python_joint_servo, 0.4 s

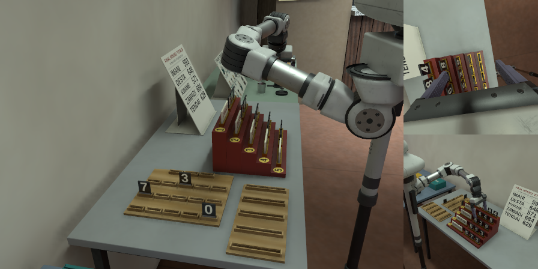R joints 22 109 83 98 78 75 -21, 361 -556 287, -7 -33 -94, -98 22 -1, 110. Torso joints 641. Base. Camera 627 780 664, 3 -90 -43, -100 -1 -4
arm.servo_j([0.389, 1.900, 1.450, 1.717, 1.353, 1.312, -0.360])
arm.gripper.move(0.110)
torso.move(0.641)
base.move(0.000, 0.000, 0.000)

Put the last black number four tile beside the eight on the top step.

finish()
